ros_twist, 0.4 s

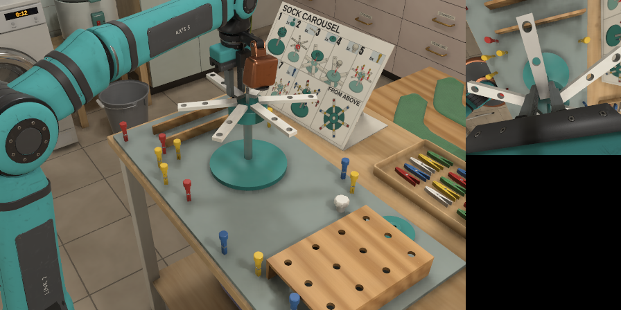R 570 371 218, 0 1 -100, 94 33 0, 22. Camera 297 -625 807, 20 77 -61, 96 -27 -3

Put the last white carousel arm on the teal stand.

twist: {linear: {x: 0.000, y: -0.002, z: -0.001}, angular: {x: -0.01, y: 0.00, z: 0.00}}
gripper: {position: 0.037}
